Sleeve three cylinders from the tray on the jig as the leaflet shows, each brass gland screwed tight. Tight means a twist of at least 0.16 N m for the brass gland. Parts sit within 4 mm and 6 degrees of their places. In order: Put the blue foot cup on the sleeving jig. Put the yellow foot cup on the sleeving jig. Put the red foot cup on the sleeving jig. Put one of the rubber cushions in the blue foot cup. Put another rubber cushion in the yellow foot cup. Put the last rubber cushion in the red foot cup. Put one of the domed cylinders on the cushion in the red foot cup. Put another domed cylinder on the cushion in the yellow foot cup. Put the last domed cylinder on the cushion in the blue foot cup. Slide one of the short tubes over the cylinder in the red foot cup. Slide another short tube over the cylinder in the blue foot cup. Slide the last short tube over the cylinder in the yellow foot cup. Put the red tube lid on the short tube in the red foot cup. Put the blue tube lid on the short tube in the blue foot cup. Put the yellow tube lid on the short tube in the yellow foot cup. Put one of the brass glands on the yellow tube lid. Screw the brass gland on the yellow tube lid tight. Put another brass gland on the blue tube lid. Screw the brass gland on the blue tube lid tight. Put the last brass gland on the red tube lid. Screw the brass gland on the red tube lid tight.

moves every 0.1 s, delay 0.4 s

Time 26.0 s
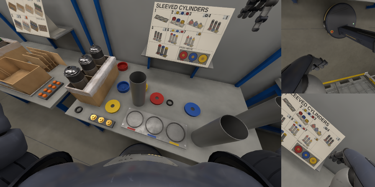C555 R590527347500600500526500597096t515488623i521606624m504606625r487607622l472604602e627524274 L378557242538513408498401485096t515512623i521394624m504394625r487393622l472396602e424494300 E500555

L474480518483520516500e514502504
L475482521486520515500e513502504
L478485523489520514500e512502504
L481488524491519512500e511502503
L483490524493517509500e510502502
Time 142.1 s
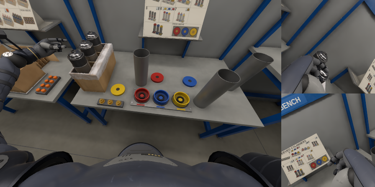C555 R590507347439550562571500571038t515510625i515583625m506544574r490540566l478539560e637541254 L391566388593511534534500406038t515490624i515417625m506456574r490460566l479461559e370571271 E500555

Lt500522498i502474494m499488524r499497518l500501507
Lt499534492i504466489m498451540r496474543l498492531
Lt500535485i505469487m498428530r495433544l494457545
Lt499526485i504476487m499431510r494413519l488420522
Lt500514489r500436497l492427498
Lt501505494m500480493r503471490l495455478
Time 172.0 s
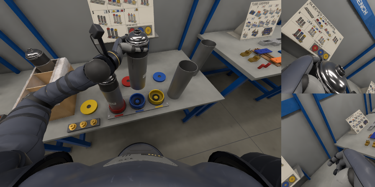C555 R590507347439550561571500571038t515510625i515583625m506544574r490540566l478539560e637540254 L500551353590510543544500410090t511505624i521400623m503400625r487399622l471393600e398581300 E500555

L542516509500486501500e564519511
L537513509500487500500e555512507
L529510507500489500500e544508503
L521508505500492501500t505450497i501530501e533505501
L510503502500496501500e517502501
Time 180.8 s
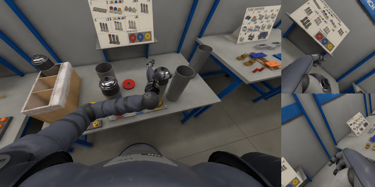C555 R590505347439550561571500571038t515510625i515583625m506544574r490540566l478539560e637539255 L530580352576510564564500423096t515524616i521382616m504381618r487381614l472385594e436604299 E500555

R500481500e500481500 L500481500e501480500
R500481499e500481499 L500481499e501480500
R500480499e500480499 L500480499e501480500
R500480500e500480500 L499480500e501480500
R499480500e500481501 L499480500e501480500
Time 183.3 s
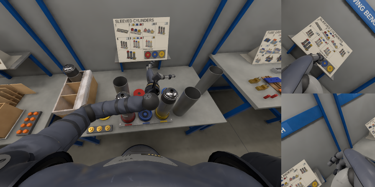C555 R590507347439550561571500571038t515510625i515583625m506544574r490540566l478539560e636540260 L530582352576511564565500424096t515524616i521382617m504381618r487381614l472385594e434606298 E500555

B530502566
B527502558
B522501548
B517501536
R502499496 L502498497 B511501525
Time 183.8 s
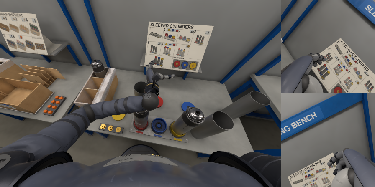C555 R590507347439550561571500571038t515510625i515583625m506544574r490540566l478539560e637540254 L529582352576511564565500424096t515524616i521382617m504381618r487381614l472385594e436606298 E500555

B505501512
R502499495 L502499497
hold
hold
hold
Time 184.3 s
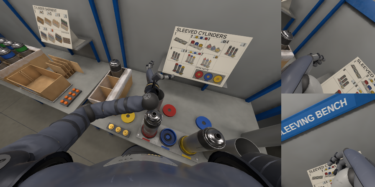C555 R590507347439550561571500571038t515510625i515583625m506544574r490540566l478539560e637540254 L530582352576511564564499424096t515524616i521382617m504381618r487381614l472385594e436606298 E500555

hold
hold
hold
L500499499
hold
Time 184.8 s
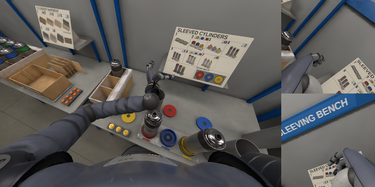C555 R590507347439550562571500571038t515510625i515583625m506544574r490540566l478539560e637540254 L530582352576511564565500424096t515524616i521382617m504381618r487381614l472385594e436606299 E500555

Lt500501499r500499499l500499499 B500500500
L498490500
L497477498500501500500
L491466493500502500500e496488510
L483459487500504500500e488485512
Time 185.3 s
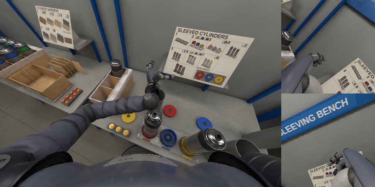C555 R590506347439550562571500571038t515510625i515583625m506544574r490540566l478539560e637540254 L530582352576511564565500424096t515524616i521382617m504381618r487381614l472385594e436606299 E500555

L474457485500506500500e480484511
L469459486500507500500e474484509
L462468497500508500500e458484502
L455481510500510500500e438484490
L451493520501511500500e428484477
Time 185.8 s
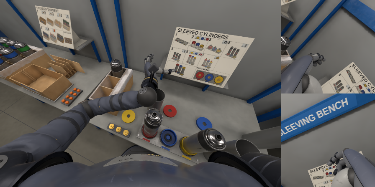C555 R590507347439550561571500571038t515510625i515583625m506544574r490540566l478539560e637541254 L524565348579511561561500421096t515525615i521382617m504381618r487380613l472384593e432599304 E500555

L451503526501510500500e430484468
L454510530500510500500e439482465
L457515532500509500500e449480467
L459517533500508500500
L460518535500508500500
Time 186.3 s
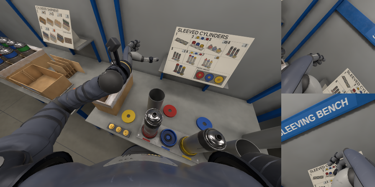C555 R590507347439550561571500571038t515510625i515583625m506544574r490540566l478539560e637540254 L504554350587511547548500412096t515525615i521382617m504381618r487380613l472384593e407592300 E500555

L460519535500506500500
L461521535500504500500
L463523536500502500500
L466523536
L468524536500498500500
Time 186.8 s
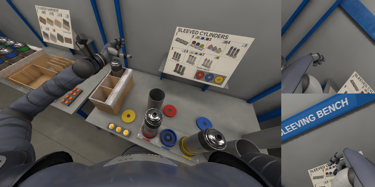C555 R590506347439550562571500571038t515510625i515583625m506544574r490540566l478539560e637540254 L479562369595511530530500405096t515525615i521382617m504381618r487380613l472384593e379578282 E500555

L470525537500495500500
L474526537500491500500
L477528537500488500500
L479531537499485500500
L482532538499483500500
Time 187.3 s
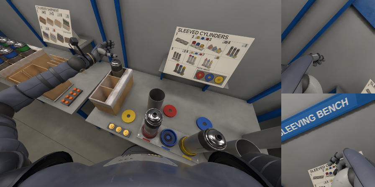C555 R590506347439550562571500571038t515510625i515583625m506544574r490540566l478539560e637540254 L459575389595510529530500404096t515525615i521382617m504381618r487380613l472384593e378569285 E500555

L483535536500483500500
L484536533500484500500
L489535523499487500500
L495533511499492500500
L498522504
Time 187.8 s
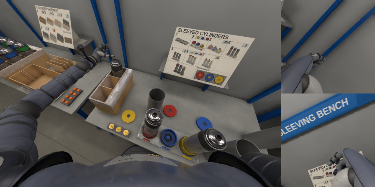C555 R590506347439550562571500571038t515510625i515583625m506544574r490540566l478539560e637540254 L447591410585510552552501414096t515525615i521382617m504381618r487380613l472384593e394590291 E500555

L499508501
hold
hold
L500510499
L500520499
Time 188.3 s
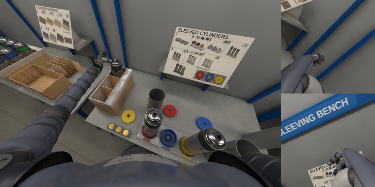C555 R590506347439550561571500571038t515510625i515583625m506544574r490540566l478539560e637540254 L442606419576511564564500423096t515525615i521382617m504381618r487380613l472384593e406600292 E500555

L502526501
L503528502
L505528504
L506527505
L508523506
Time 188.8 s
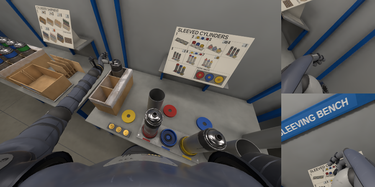C555 R590506347439550562571500571038t515510625i515583625m506544574r490540566l478539560e637540254 L442612419576511564564500423096t515525615i521382617m504381618r487380613l472384593e408602292 E500555

L508519507
L508514507
L507511506
L504506503
L501502501
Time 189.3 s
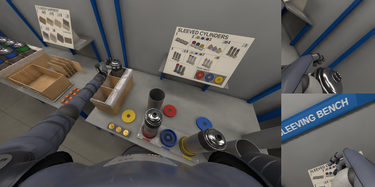C555 R590506347439550562571500571038t515510625i515583625m506544574r490540566l478539560e637540254 L445626421576511564564500423096t515525615i521382617m504381618r487380613l472384593e416602296 E500555

hold
hold
Lt502503500i500507504m500507505r500506505l496504504
Lt505496504i500515506m500514504r500511506l498507506
Lt504487508i501517506m500517504r500513506l499508506
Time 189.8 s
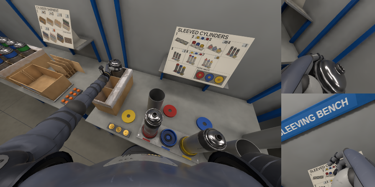C555 R590506347439550562571500571038t515510625i515583625m506544574r490540566l478539560e637540254 L448631424576511564564500423096t515525615i521382617m504381618r487380613l472384593e422600301 E500555

Lt498483507i501517505m499516503r500512504l501506504
Lt496475507i499507504m499513503
Lt495463504i499507502m499512502
Lt493458503i499518503m500513502l501501501
Lt491459501m500515501
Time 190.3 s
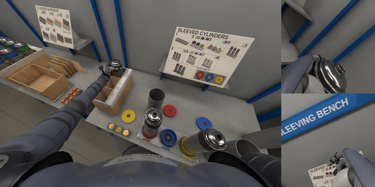C555 R590506347439550561571500571038t515510625i515583625m506544574r490540566l478539560e637540254 L448631424576511564564500423096t519518621i522396622m504396622r487392620l470391599e422600301 E500555

Lt490460499i500519503
Lt490459499r501502501l500499500
Lt492459498l499499500
Lm501518500r501504502
Lt500481502i500513503m502502500r500501500l501504502
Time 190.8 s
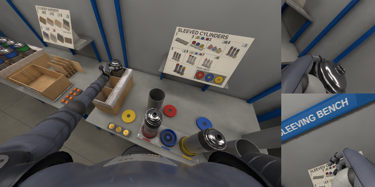C555 R590506347439550562571500571038t515510625i515583625m506544574r490540566l478539560e637540255 L448630424576511564564500423092t514504624i521396623m503399625r487396621l471393601e422600301 E500555

Lt504478502i500522504m502507501r500503501l502503502
Lt505459499i500531503m501512500r500504501
Lt503451497i499533502m501514500r500506501l501500500
Lt501452497i499532502r500504501l500502501
Lt500453497r500504501l500503502
Lt499453497l500504502
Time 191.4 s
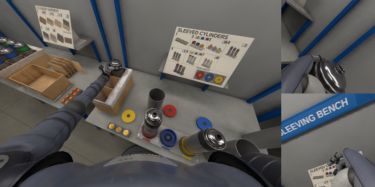C555 R590506347439550562571500571038t515510625i515583625m506544574r490540566l478539560e637540254 L448630424576511564565499424094t513506624i521396623m503398625r488396622l471394601e422600301 E500555

hold
Lt498455497m500513500l500501501
Lt498455497r501504501l500497498
hold
Lt498454497m501513501l500499500
L500499500t497454497r500504500l500501501
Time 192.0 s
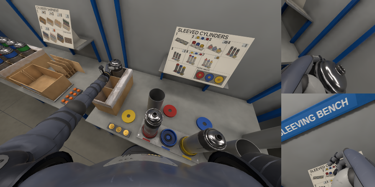C555 R590506347439550562571500571038t515510625i515583625m506544574r490540566l478539560e637540254 L448630424576511564564500424088t515502624i521399623m503399625r488398622l472395602e422600301 E500555

L500498500
L500496500
L500494500r501505501l500504502
L500491500
L500488500
L500485500l501499499
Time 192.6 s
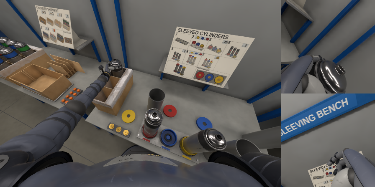C555 R590506347439550561571500571038t515510625i515583625m506544574r490540566l478539560e637540254 L448630424576511564564499424089t514503624i521399623m504399625r488397622l472393600e422600300 E500555

L500481499
L501478498t507453497m501514500
L500473498
L500466498t509453498i501530503r500506501l500501501
L500458498
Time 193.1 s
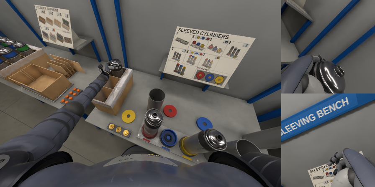C555 R590506347439550561571500571038t515510625i515583625m506544574r490540566l478539560e637540253 L448628423576511564564499424089t507503623i520399623m503399626r488396622l472394601e419601298 E500555

L501451498
L501445498t509454498m500513500r500506501e483488501
L501442498e482483503
L501443497t510453498l499502501e482481505
L501444497e483480506
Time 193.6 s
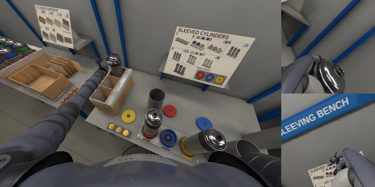C555 R590506347439550561571500571038t515510625i515583625m506544574r490540566l478539560e637540253 L448612423576511564565499424088t508502623i520399623m503399625r488397622l472393600e413600295 E500555

L501444497e485477507
L501444497l499500500e487475508
L501446497e489475509
L501450497e491476508
L501455497e493478507
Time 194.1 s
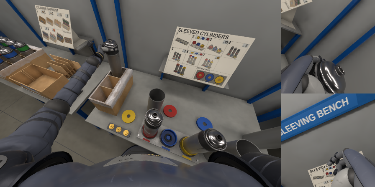C555 R590507347439550561571500571038t515510625i515583625m506544574r490540566l478539560e637540253 L448584424576511564565499424090t510504624i520398623m502399625r487397622l472394601e404590298 E500555

L500462497e495481506
L500469497e496485504
L500480497e498490503
Lt509453497l501500500e499496501
hold
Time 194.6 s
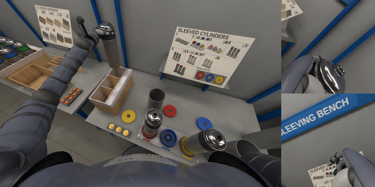C555 R590507347439550561571500571038t515510625i515583625m506544574r490540566l478539560e637540253 L448559423576510564564499423088t510502624i520399623m502399625r487397622l471394601e400579302 E500555

hold
hold
L501495497
L501494496500500501500
L502493495
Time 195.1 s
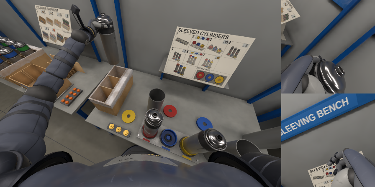C555 R590507347439550561571500571038t515510625i515583625m506544574r490540566l478539560e637540253 L448554423576510564564500423089t511503624i520399623m502399625r487397622l472394600e400577303 E500555

L502493495
hold
hold
hold
B497500497
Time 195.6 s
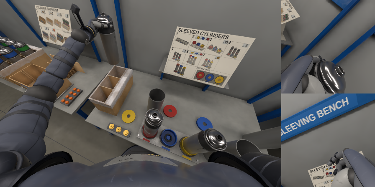C555 R590507347439550561571500571038t515510625i515583625m506544574r490540566l478539560e637540253 L448553423576511564564500423089t511503624i520399623m502399625r487398622l472394600e400577303 E500555

B487500488
L501494495 B474501475
R503497489 L504491491 B461501462
R506496484 Lt511452497i500529502l499501501 B451502454
L505488485 B444503447
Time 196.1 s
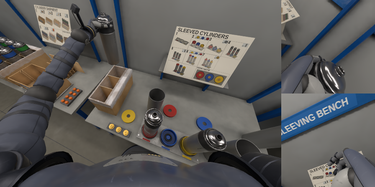C555 R590507347439551561571500571038t515510625i515583625m506544574r490540566l478539560e638540252 L448554423576511564564499423089t510503624i521399623m502399625r487397622l472393600e400577301 E500555

B441503444
R499497489 B441503446
B445503449
Lt505452497l501501501 B452502455
B462501465
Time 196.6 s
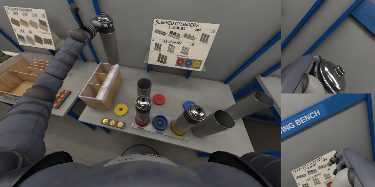C555 R591507345439550561571500571038t515510625i515583625m506544574r490540566l478539560e637541251 L449553421576511564564500423089t513503624i520399623m502399625r487398622l471394601e399577301 E500555

R499501504 B474501475
R500499499 Lt504452497i502529503r500504501l500504502 B487500487
R499499499 L498496497
hold
L497500502t504452497i502530503l500499499
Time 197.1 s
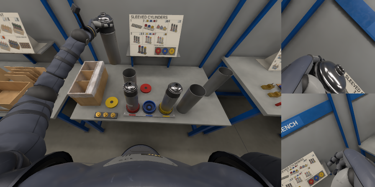C555 R590507346439550561571500571038t515510625i515583625m506544574r490540566l478539560e637540256 L449553423576511564564500423090t514504624i519398623m502399625r487398622l472393601e399577304 E500555

hold
hold
R504498492
Lt509452497i502529502l499501501
hold
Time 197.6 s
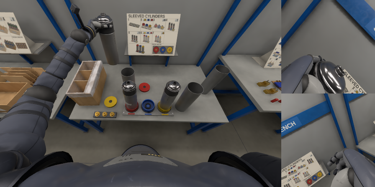C555 R590507347439550561571500571038t515510625i515583625m506544574r490540566l478539560e638540253 L448554423576511564564499423089t510502624i520399623m502399625r487397622l472394601e401577302 E500555

hold
L504486497500499501500
L511476495500498501500
L525473492501496501500t506454498i500532503m502513501l501501501
L537480490500494501500
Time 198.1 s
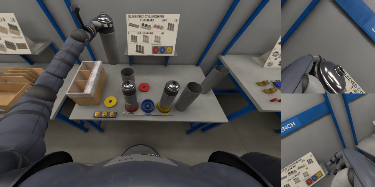C555 R590507347439550561571500571038t515510625i515583625m506544574r490540566l478539560e637540253 L448553423576511564564500423090t512503624i520398623m502398625r487397622l471393601e400577303 E500555

L545485488500493500500r500506501l500503502e531508513
L549487486500493500500i500530502l500506503e534508512
L549490480e529507509
L546492474500501501500t507454498l500502501e521506505
L543496469500504501500l500499499e514508501
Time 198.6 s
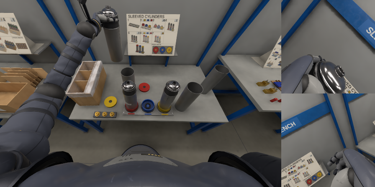C555 R590507347439550561571500571038t515510625i515583625m506544574r490540566l478539560e637540254 L462544420570511570571500429088t510503624i520399623m502399626r487397622l472392600e410579308 E500555

L541498466500506501500e510508499
L539500465500509501500e507509497
L538501465500510500500e505509497
L537505463500510500500e504509496
L535507462500510501500t509453498l500500501e504511495
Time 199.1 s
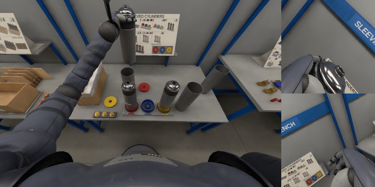C555 R590507347439550561571500571038t515510625i515583625m506544574r490540566l478539560e637540254 L485543409571511570570500429090t510504624i520399623m502399626r487397622l472394601e421583311 E500555

L532510462500508501500e505514493
L529516461500506501500e506517491
L525522462500504501500m501512500l501505503e506521488
L520528464e506525484
L514533466500499501500e505528479
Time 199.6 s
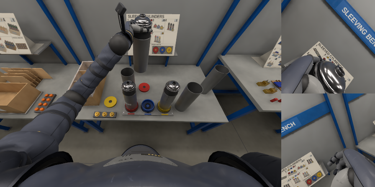C555 R590507347439550561571500571038t515510625i515583625m506544574r490540566l478539560e637540253 L506547389582510557557500418089t510503624i520399623m503399626r487397622l471393600e425589308 E500555

L510537468500497500500i501530502l501502501e505529475
L506540470500495500500e504529471
L503542473500494501500e503528469
L502543476500495501500t505453497l500501500e501526468
L501545479500495501500e500523468
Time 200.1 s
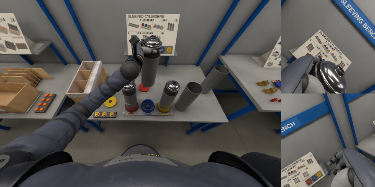C555 R590507347439550561571500571038t515510625i515583625m506544574r490540566l478539560e637540254 L517564370583511554555500416090t512504624i520399623m503400626r487398622l472395601e429602300 E500555

L501545483501496501500e498518470
L501544487501497500500e497514474
L500540493e497510480
L500536497e497506485
L499529498500500501500e498504490
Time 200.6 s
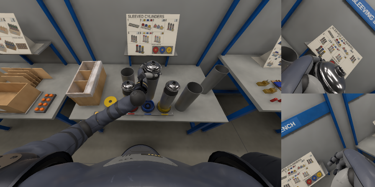C555 R590507347439550561571500571038t515510625i515583625m506544574r490540566l478539560e637540254 L519590358577511562563500422087t510502624i520399623m502399626r487398622l472395601e431618282 E500555

L499523498e498503493
L499511498t508453498m500512500r501506501l500499500e499501497
hold
hold
Li502530502l500503502
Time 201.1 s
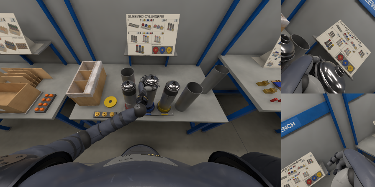C555 R590507347439550561571500571038t515510625i515583625m506544574r490540566l478539560e637540254 L519613356576510564564500423089t510503624i520399623m502399626r487397622l472395601e429623270 E500555

L500496499
hold
L499497500
L498498500
hold
